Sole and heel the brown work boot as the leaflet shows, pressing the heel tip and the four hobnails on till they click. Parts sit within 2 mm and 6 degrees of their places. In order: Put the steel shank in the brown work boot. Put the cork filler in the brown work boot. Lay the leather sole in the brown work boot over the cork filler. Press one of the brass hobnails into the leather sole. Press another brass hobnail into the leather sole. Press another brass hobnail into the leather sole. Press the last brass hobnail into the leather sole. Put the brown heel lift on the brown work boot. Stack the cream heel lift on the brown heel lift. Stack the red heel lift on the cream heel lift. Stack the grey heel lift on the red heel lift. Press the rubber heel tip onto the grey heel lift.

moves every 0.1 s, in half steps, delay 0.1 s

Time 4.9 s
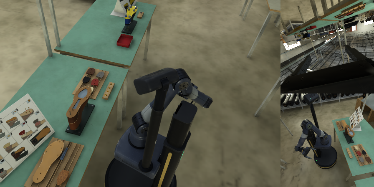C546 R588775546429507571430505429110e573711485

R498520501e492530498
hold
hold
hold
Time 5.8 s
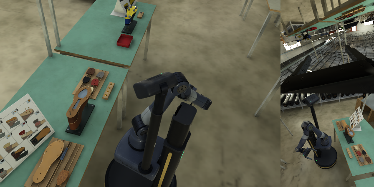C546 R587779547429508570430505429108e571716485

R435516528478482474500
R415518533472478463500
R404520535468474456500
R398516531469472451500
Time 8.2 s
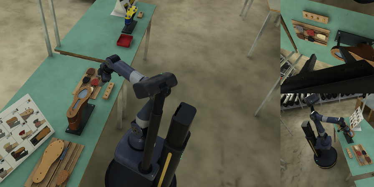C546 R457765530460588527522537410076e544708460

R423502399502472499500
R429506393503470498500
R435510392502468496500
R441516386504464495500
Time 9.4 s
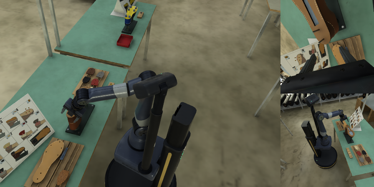C546 R423777461455589511584546471076e529706471

R486550436526444492500
R488550444528444493500
R491548452528444493500
R492548458527444494500
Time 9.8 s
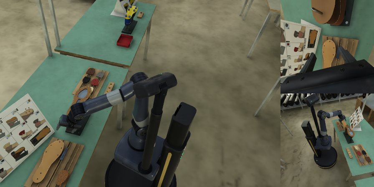C546 R420788446456589511589542518076e520707467

R493548465527444494500
R493546472527444494500
R492546474529444495500
R492546479529444495500
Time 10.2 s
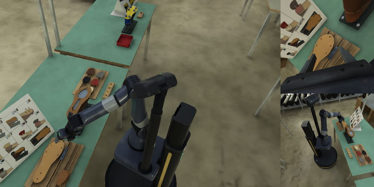C546 R418798438455589511574530561076e512708463

R494546482527444494500
R495544487527446494500
R495540491525450495500
R497530495519462496500
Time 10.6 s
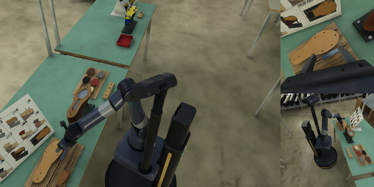C546 R416808433454588511543511590076e506710459

R499516498512476497500
R500508500
hold
R501498502500500500500
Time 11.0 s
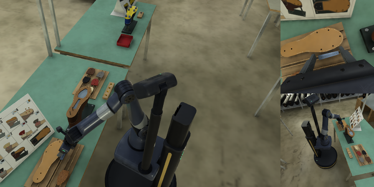C546 R415813432454588511523500597076e502712457

hold
hold
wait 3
R504498502
hold
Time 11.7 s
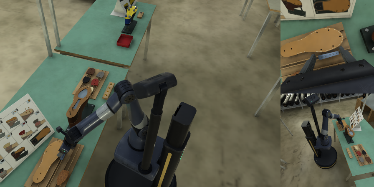C546 R415813432454588511523500597076e502712457

hold
hold
R500510500498500501500
R502522499
R502528499500502500500
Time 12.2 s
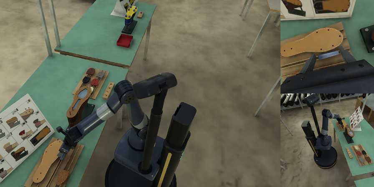C546 R415814432454588511523500597076e502712457

R502528499
R502526499
R503520501
R501510502
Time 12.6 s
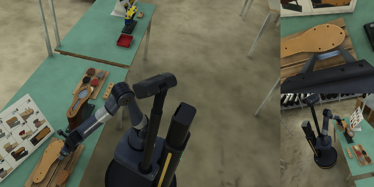C546 R415820432454588512524500597076e499713455

hold
R501500502
R501500502500500500485
hold
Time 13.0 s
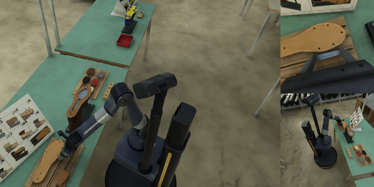C546 R415821432454588511524500597076e498714455

hold
hold
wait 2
R501490502500500500497
R503474501
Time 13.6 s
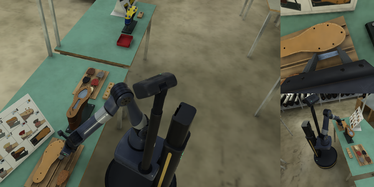C546 R415821432454588511524500597063e498714455

R507450500
R513430502
R520412507
R525398511
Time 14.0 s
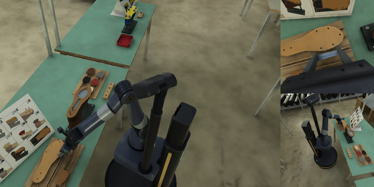C546 R417812432454588511524500597063e504711458

R526392517
R526396522
R527398531
R527400538
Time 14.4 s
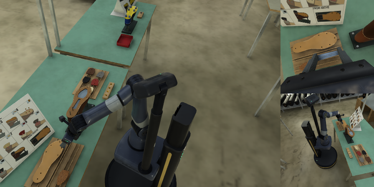C546 R422790435454588511524501597063e519707465

R527404547
R528408556
R526418566
R523426575
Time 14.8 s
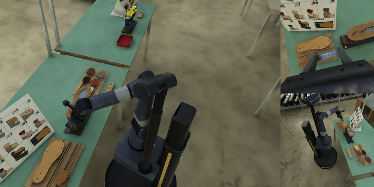C546 R428769445454588511524501597063e532706472

R520436586
R517448594
R513468601
R507486607
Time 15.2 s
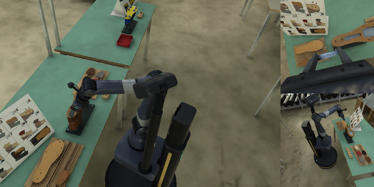C546 R433755463454588510523501597063e542707473

R498508608
R489530601
R482556589
R478574570500502500500
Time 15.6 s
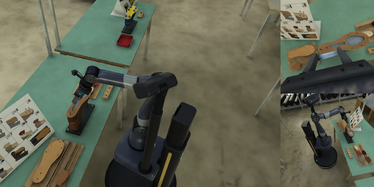C546 R432756485454588510523501597063e543707470

R479584544
R485584525
R492562509
R498540504
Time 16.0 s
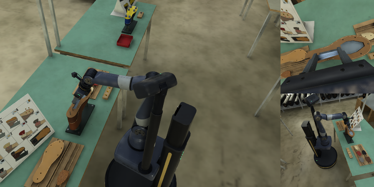C546 R428773496454588511524501597063e535706470

R500518500
hold
R500500500
hold
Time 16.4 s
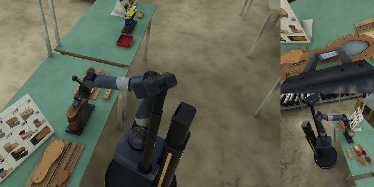C546 R427778496454588511524501597063e533706470

hold
hold
hold
R500500500
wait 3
R498506501
R497514502502498499500
R498516501
